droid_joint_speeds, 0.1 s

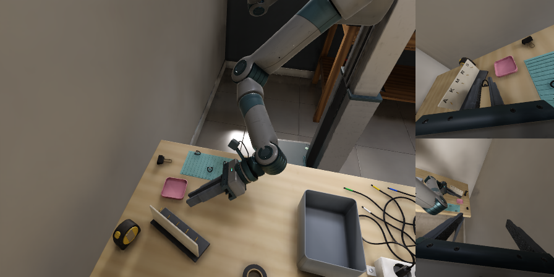R joints 40 17 -27 142 -128 89 -4, 509 23 442, 46 78 -43, 88 -36 30, 128. L joints 43 1 106 99 17 -86 60, 483 676 60, 79 29 -53, 6 -91 -41, 20. Torso joints 898. Camera 362 1061 739, 13 -68 -72, -98 -18 -1

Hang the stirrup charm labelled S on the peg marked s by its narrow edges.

[0.00, 0.00, 0.00, 0.00, 0.00, 0.00, 0.00, 0.00, 0.18, -0.27, 0.25, 0.06, 0.48, 0.62, -0.11, 0.86, 0.000]
